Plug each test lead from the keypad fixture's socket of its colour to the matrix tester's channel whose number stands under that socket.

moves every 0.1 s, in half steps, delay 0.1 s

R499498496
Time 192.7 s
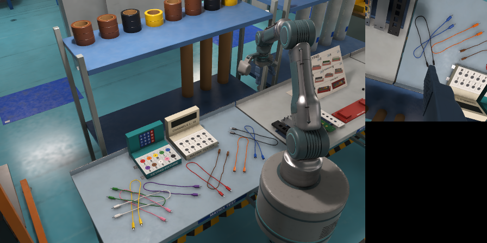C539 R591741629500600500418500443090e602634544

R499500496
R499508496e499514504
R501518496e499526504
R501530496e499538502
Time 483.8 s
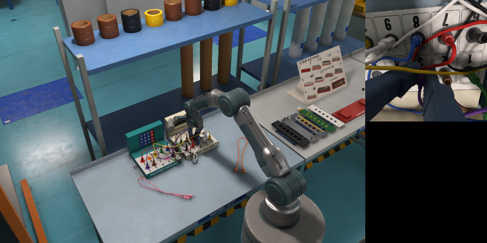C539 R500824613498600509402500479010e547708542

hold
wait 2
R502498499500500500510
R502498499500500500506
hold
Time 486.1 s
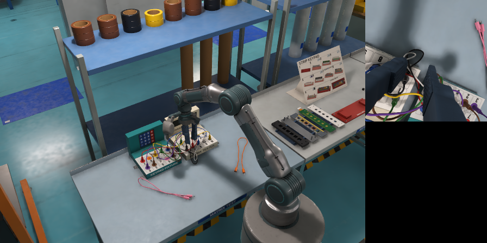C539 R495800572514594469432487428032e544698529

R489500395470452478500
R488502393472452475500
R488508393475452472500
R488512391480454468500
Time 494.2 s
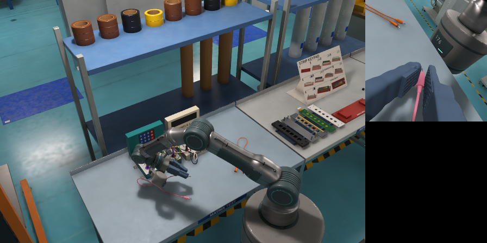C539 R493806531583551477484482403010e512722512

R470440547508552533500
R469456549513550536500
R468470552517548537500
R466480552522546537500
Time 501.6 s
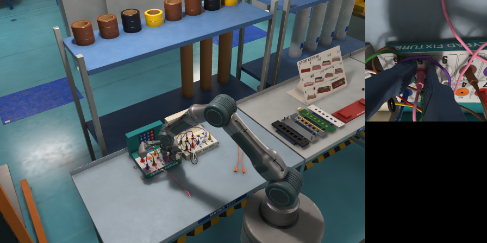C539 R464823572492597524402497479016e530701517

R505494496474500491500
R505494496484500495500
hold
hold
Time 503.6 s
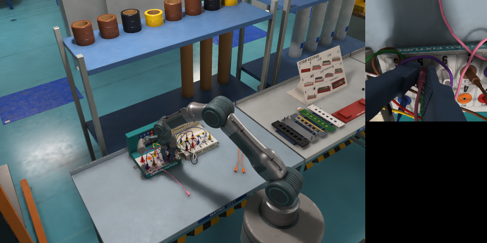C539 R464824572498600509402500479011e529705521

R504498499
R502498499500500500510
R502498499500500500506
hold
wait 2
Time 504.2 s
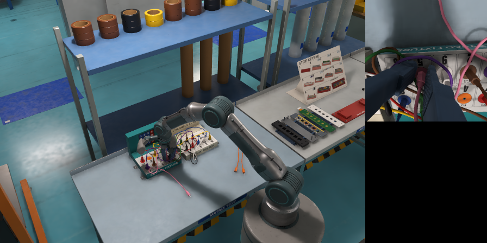C539 R464824572498600509402500479017e529705521

R502496499
R502494499
R501484498
R502468499
R502444499
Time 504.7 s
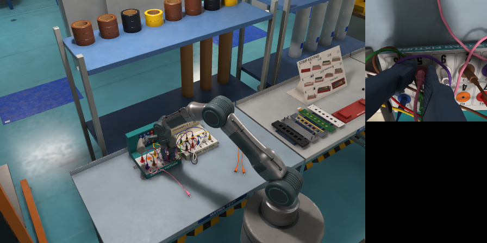C539 R464822571498600509402500479017e530704520

R505422496498498501500
R513406481484492503500
R526406463470484503515
R544436439457478503500
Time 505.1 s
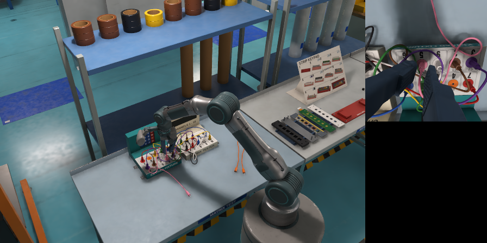C539 R466804568496600498404496473017e536696518

R558472415450474501500
R563494406447474497500
R561496406446476493500
R560502409445476490500
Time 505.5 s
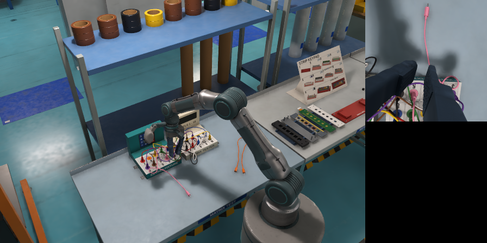C539 R478801550501593464410485460022e541694520

R559510411444478488500
R559530411445480483500
R556550416448482480500
R542568425454484479500
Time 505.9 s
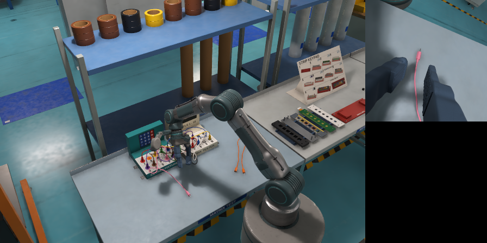C539 R489806532518572433414478454032e535703526

R527576437463486480500
R515566452474490485500
R507550467485494492500
R504532480
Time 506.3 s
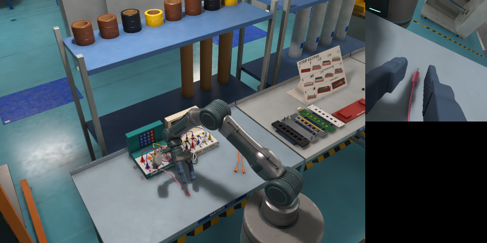C539 R492820522530555422415478451032e526718530

R504520486499500498500
hold
hold
hold
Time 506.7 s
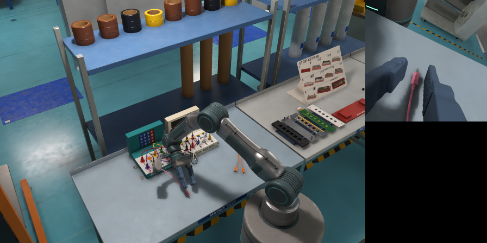C539 R493823520531555422415479451032e525720530

R509516495501500502490
R516534491501498502487
R512536486
R506528486
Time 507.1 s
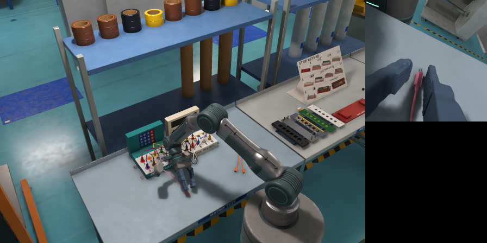C539 R494829519531555422416478451019e524722530

R502520487
R501516491
hold
R503504497501500502491
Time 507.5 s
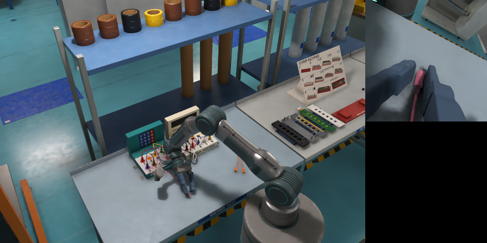C539 R494832517532555423416479450018e522724530

hold
hold
hold
R503500497
R509500489
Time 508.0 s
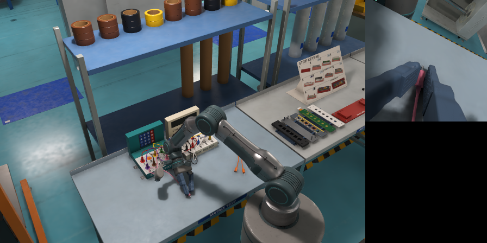C539 R494832517531555423416478450011e522724530

R516498478
R521498466
R522498462
R523498458
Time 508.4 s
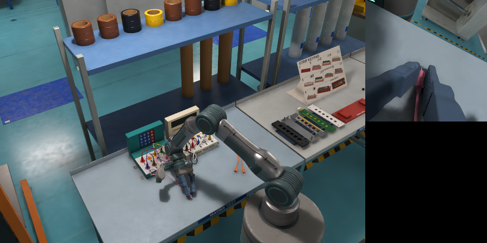C539 R497832512531555423416478450012e523720528

R525498457500502500500
R525498457
R524498461
R519498467
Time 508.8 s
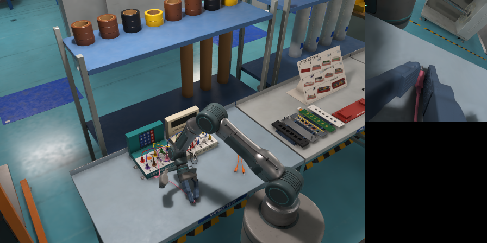C539 R502832504530555423416478451011e523716525

R515496473499500498511
R511496482
hold
hold
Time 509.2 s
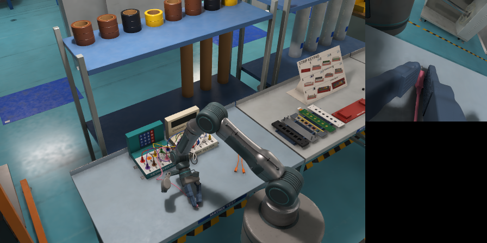C539 R504832499531555422415479451017e523714523

R505500503499500502500
hold
hold
R502490506500500500500
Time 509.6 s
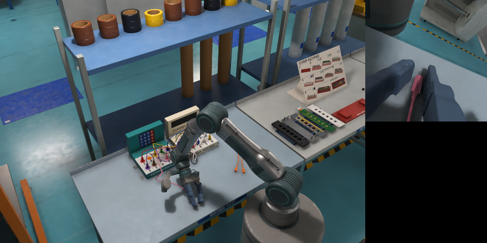C539 R504832499531555422415478451021e523714523

R500478513499500498511
R495468518491498492500
R492466521483496486500
R490468522478494482500
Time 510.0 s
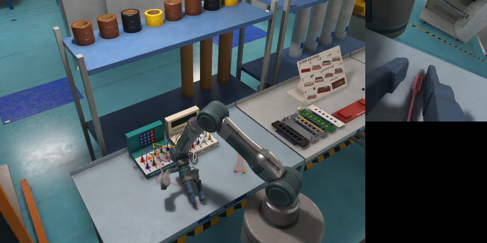C539 R503827502533551421415480451032e523716525

R489468520480494481500
R495478512486496488500
hold
hold
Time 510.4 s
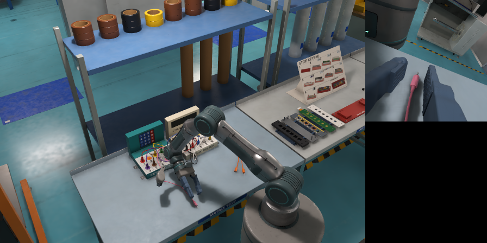C539 R501822505541537417415483451032e521722527

hold
R509518495500506500490
R514536492500510500487
R512538486500508500500
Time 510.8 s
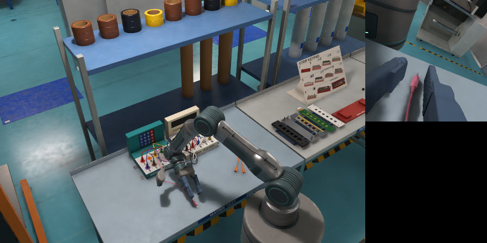C539 R502825505539537416413483453032e521724528

R507528481
R505522482
R505518488
R505510494
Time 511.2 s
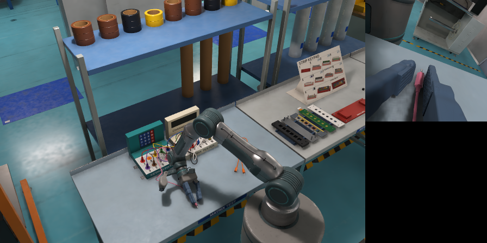C539 R503831502537537415412483455019e519727528

R503506495501500502497
R503506495
hold
hold
R503506495501502502482
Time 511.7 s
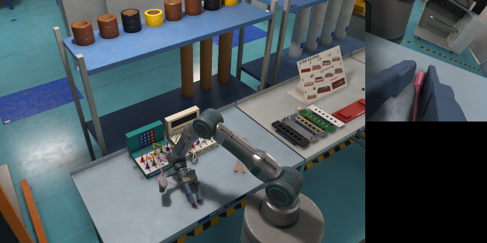C539 R503831502537537415412484455018e519727528

hold
R501506496499500502500
hold
hold
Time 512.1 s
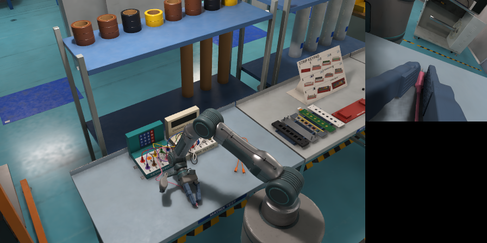C539 R503832501537537415412484455011e519727528

hold
R501486498
R502464501501502502500
R505436511506502505500
R508418527509502510500
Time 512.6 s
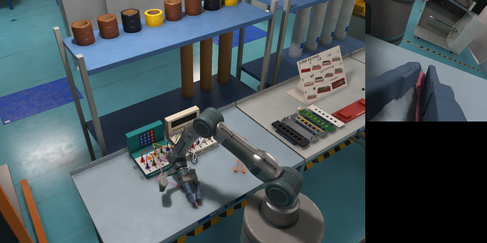C539 R503827502536538415412483455010e522720527

R510410547515504516500
R512410567520506519500
R514414581525506520500
R515420590529506518500
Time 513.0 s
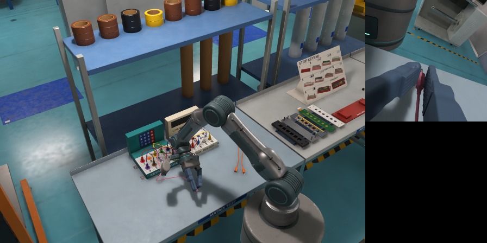C539 R505809513527552419413478456010e537701525

R516432595533508519500
R521442602536510521500
R523456610537510520500
R525468616541512519500
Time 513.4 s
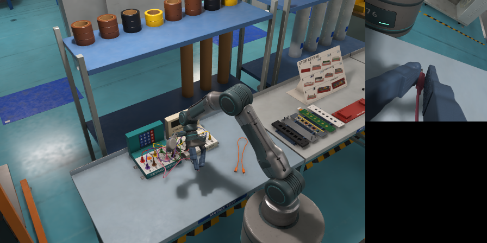C539 R508796534513573433413476457010e552688522

R528482619543512518500
R528490621547514517500
R527498623548514515500
R525500624550516512500
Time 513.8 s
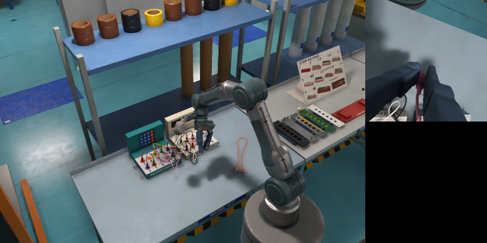C539 R514793559497591458412478458010e563682521

R521504625549518510500
R518502626548518508500
R514504628548518506500
R507504627545518505500
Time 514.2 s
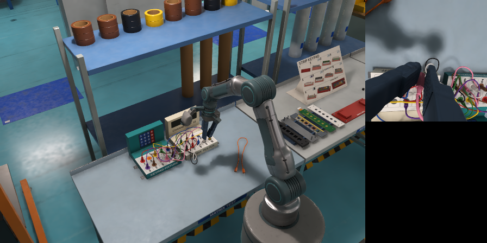C539 R518793586487599491408485463010e568681521

R501504627544518506500
R494508625541516504500
R494524617538516501500
R493546602534514500500
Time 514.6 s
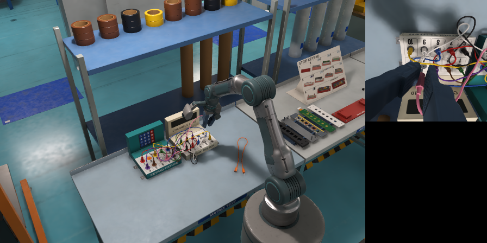C539 R518795612485597521405492471010e566685528

R494576562525510501500
R496596522515506502500
R498588499
R498566494
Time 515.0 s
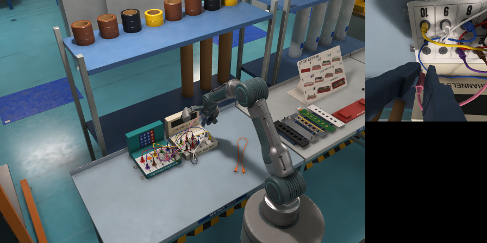C539 R518811624487592536403495476010e562693535

R499542496502500499500
R499526496
R501510496
hold
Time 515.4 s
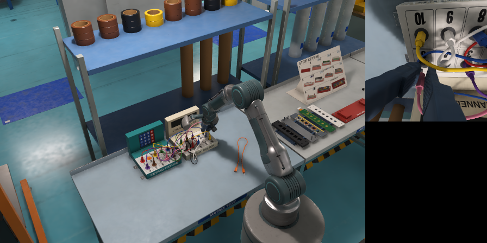C539 R517819624487592537403496476010e560696538

R501498498
hold
hold
hold
R499496498
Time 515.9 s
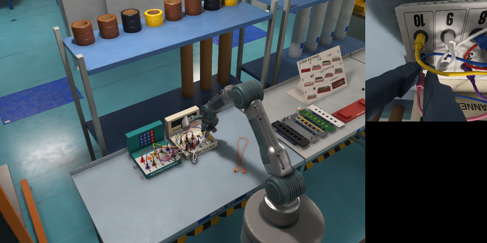C539 R517819624487592537403496476010e560696538

R499496496
hold
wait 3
R498504501501500502500
R498508501
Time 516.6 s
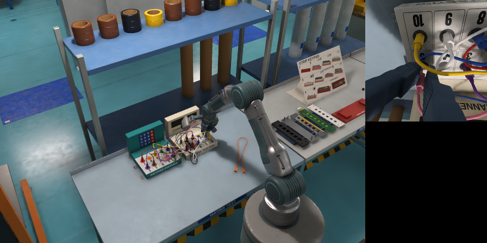C539 R517820623487592537403495476010e560696538

R498508501501500502500
R499506498
R501506498
R501506498
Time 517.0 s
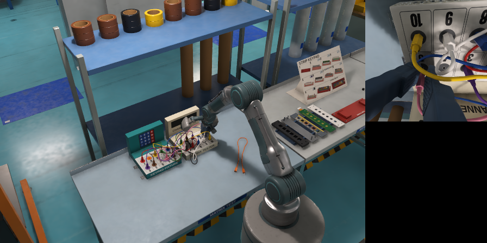C539 R517822624486592537403495476010e560697539

R501504498
R499504498
hold
hold
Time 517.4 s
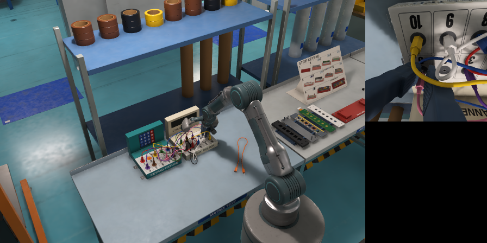C539 R517823624486592537403495476010e559698539

hold
R501508498
R501516498
R499516498
R499510498500500500510
